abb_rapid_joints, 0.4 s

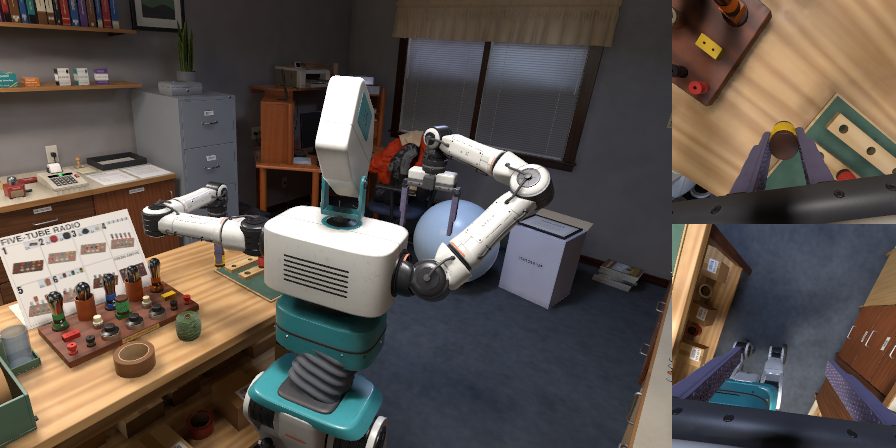R joints 148 36 -108 103 -42 98 -117, 341 -150 406, 0 0 -100, 0 -100 0, 128. L joints 95 103 -94 99 -91 90 -61, 302 586 128, 1 0 -100, 85 53 1, 36. Torso joints 385. Base. Camera -876 -411 884, 85 38 -37, 43 -90 5
T_ROB_R: MoveAbsJ [147.7,35.9,-108.1,103.2,-41.9,98.0,-116.8], vmax, fine, tool0;
T_ROB_R: g_MoveTo 128.0;
T_ROB_L: MoveAbsJ [94.8,102.6,-94.1,99.3,-91.0,90.3,-61.2], vmax, fine, tool0;
T_ROB_L: g_MoveTo 36.2;
Set_torso [385.0];
Set_base [0.0,0.0,0.0];

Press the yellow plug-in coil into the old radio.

T_ROB_R: MoveAbsJ [147.6,36.0,-108.2,103.5,-42.1,97.8,-116.8], vmax, fine, tool0;
T_ROB_L: MoveAbsJ [96.6,117.4,-94.4,101.8,-92.7,92.1,-73.5], vmax, fine, tool0;
T_ROB_L: g_MoveTo 26.2;
Set_torso [386.5];
